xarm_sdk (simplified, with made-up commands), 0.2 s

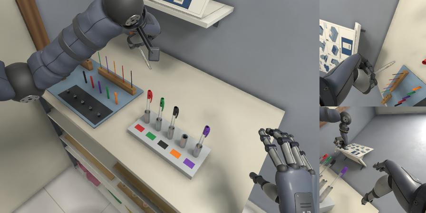R 542 -253 179, 68 60 -42, 31 28 91, 96, tips 15 -12 123, 21 106 124, 4 106 125, -13 107 122, -28 104 102. L 604 172 259, 13 57 -81, -98 18 -4, 0, tips 17 -36 107, 19 -53 108, 6 -45 65, -10 -42 58, -21 -41 52. Base. Camera 214 -182 553, 58 38 -72, 61 -79 8
right.set_servo_cartesian([541.9, -253.1, 179.3, 115.0, 0.1, 131.9])
right.set_gripper_position(850)
right.move_thumb(15.0, -12.1, 123.1)
right.move_index(21.1, 105.7, 124.2)
right.move_middle(4.0, 106.4, 125.3)
right.move_ring(-12.5, 106.7, 121.6)
right.move_little(-28.2, 104.4, 102.2)
left.set_servo_cartesian([604.1, 172.3, 259.0, -177.4, 35.4, -98.8])
left.set_gripper_position(0)
left.move_thumb(17.5, -36.4, 106.5)
left.move_index(18.8, -53.3, 108.4)
left.move_middle(6.5, -44.7, 64.8)
left.move_ring(-9.7, -42.0, 57.7)
left.move_little(-21.3, -41.4, 52.0)
base.move(0.0, 0.0, 0.0)

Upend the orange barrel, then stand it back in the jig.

right.set_servo_cartesian([541.8, -252.9, 179.4, 115.0, 0.1, 131.9])
right.move_thumb(14.9, -12.0, 123.1)
right.move_index(21.1, 105.6, 124.3)
right.move_ring(-12.6, 106.7, 121.6)
right.move_little(-28.2, 104.3, 102.2)
left.set_servo_cartesian([599.8, 150.0, 261.5, -178.1, 39.0, -105.7])
left.set_gripper_position(4)
left.move_thumb(17.6, -40.5, 104.5)
left.move_index(19.6, -48.1, 105.2)
left.move_middle(6.5, -44.8, 64.8)
left.move_ring(-9.8, -42.2, 57.7)
left.move_little(-21.0, -41.4, 51.8)
base.move(-0.2, 0.0, 0.0)
